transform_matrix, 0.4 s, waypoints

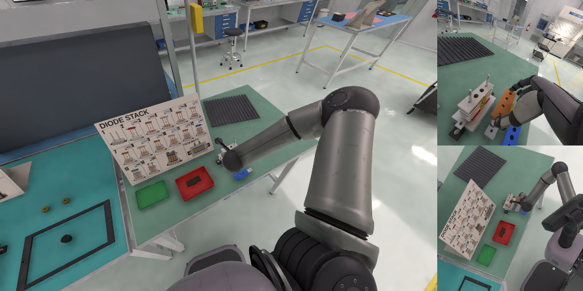R 468 -226 113, 46 10 -88, 21 -98 0, 42, tips 12 1 105, 13 74 105, 5 38 52, -8 36 46. Base. Head -18 52. Camera 122 -25 673, 58 -19 -79, -31 -95 0
matrix: 0.864 0.214 0.456 0.468 0.192 -0.977 0.096 -0.226 0.466 0.005 -0.885 0.113; gripper: 0.042; thumb: 0.012 0.001 0.105; index: 0.013 0.074 0.105; middle: 0.005 0.038 0.052; ring: -0.008 0.036 0.046
base: 0.000 0.000 0.000
head: -0.315 0.908

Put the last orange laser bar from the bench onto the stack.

matrix: 0.864 0.206 0.459 0.494 0.180 -0.979 0.100 -0.221 0.470 -0.004 -0.883 0.148; gripper: 0.027; thumb: 0.013 0.019 0.104; index: 0.014 0.057 0.104
head: -0.314 0.905
